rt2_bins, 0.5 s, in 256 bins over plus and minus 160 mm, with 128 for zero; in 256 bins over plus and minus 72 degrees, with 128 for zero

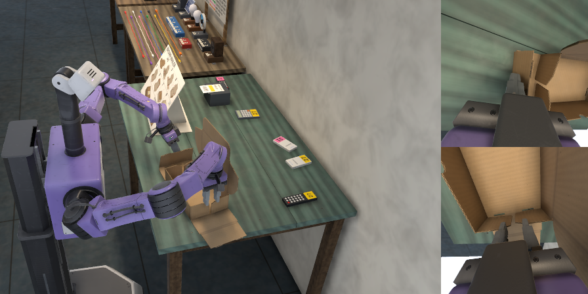R 508 -78 79, 1 0 -100, 97 26 1, 33. L 434 244 59, 38 -13 -92, 17 -96 21, 0. Base. Camera 177 -1279 1229, 23 78 -59, 97 -23 7

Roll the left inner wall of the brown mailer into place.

0 128 128 128 128 128 128 157 134 97 154 147 119 135 140 128 128 128
